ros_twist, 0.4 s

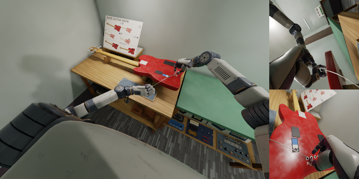R 725 -27 977, 4 12 -99, 62 78 12, 6, tips 15 31 124, 15 62 125, 6 44 74, -10 40 66, -21 39 59. L 522 94 950, 91 -41 -8, 38 89 -26, 5, tips 17 -32 106, 18 -61 108, 7 -44 74, -10 -40 66, -22 -39 59. Base. Head 26 53. Camera 117 32 1440, 54 26 -80, 44 -90 0

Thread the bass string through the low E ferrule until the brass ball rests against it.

right_twist: {linear: {x: 0.005, y: -0.003, z: 0.000}, angular: {x: 0.04, y: 0.01, z: -0.01}}
right_gripper: {position: 0.006}
right_thumb: {thumb_x: 0.000, thumb_y: 0.000, thumb_z: 0.000}
right_index: {index_x: 0.000, index_y: 0.000, index_z: 0.000}
right_middle: {middle_x: 0.000, middle_y: 0.000, middle_z: 0.000}
right_ring: {ring_x: 0.000, ring_y: 0.000, ring_z: 0.000}
right_little: {little_x: 0.000, little_y: 0.000, little_z: 0.000}
left_twist: {linear: {x: 0.000, y: 0.000, z: 0.000}, angular: {x: 0.00, y: 0.00, z: 0.00}}
left_gripper: {position: 0.005}
left_thumb: {thumb_x: 0.000, thumb_y: 0.000, thumb_z: 0.000}
left_index: {index_x: 0.000, index_y: 0.000, index_z: 0.000}
left_middle: {middle_x: 0.000, middle_y: 0.000, middle_z: 0.000}
left_ring: {ring_x: 0.000, ring_y: 0.000, ring_z: 0.000}
left_little: {little_x: 0.000, little_y: 0.000, little_z: 0.000}
cmd_vel: {linear: {x: 0.000, y: 0.000}, angular: {z: 0.000}}
head: {pan: 0.00, tilt: 0.00}
